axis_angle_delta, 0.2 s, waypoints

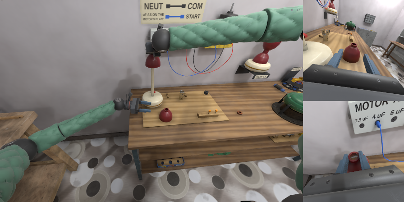R 852 -89 423, 86 8 -50, 9 -100 0, 31. L 709 -50 103, -14 -99 -9, -99 15 0, 62. Base. Head -6 41. Camera 148 -9 666, 74 -7 -67, -10 -99 0

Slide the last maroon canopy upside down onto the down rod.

right position: 0.0 0.0 0.0; gripper: 0.0
left position: -0.8 -1.2 0.1; rotation: 0.00 0.01 1.00 6.5
base: 0.0 0.0 0.0
head: -0.1 0.0
